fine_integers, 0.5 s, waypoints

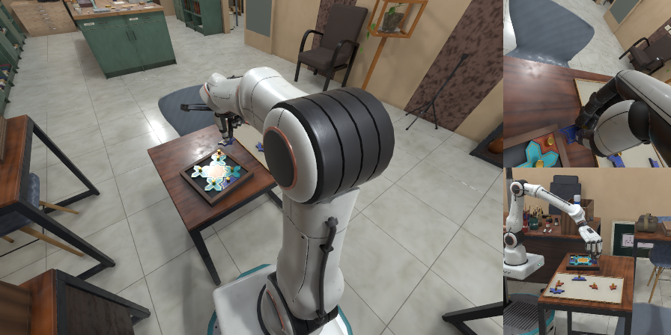R 665 -25 105, 2 -2 -100, 91 -41 3, 4, tips 21 54 177, 34 78 178, 9 80 178, -14 58 90, -31 56 81. Base. Camera 16 127 612, 64 -26 -73, -37 -93 0
66486,-2495,10505,26141,16870,150,374,2116,5375,17669,3351,7757,17823,871,8001,17786,-1395,5789,8970,-3067,5586,8082,0,0,0

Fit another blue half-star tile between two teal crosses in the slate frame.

62456,7922,9283,25947,17320,158,0,2129,5580,17675,3360,7578,17836,867,7875,17725,-1403,5806,8960,-3005,5624,8148,-4,6,0
